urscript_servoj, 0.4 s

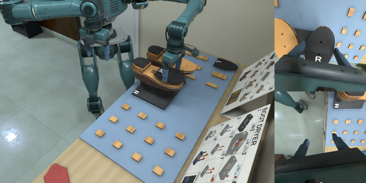R joints 101 24 -88 100 -79 95 111, 425 -51 279, 0 0 -100, 56 83 0, 78. L joints 98 46 -101 88 -84 85 -101, 518 258 200, 1 0 -100, 62 -78 0, 95. Torso joints 425. Base. Camera 1187 -39 786, -70 15 -70, 21 98 0
servoj([1.7660, 0.4169, -1.5307, 1.7400, -1.3776, 1.6570, 1.9331]) # right
rq_move(74) # right
servoj([1.7168, 0.8041, -1.7612, 1.5319, -1.4734, 1.4863, -1.7547]) # left
rq_move(34) # left
set_torso([0.425])
set_base([0.000, 0.000, 0.0000])

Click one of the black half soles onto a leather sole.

servoj([1.7097, 0.8058, -1.7633, 1.5349, -1.4796, 1.4755, -1.7503]) # left
rq_move(58) # left
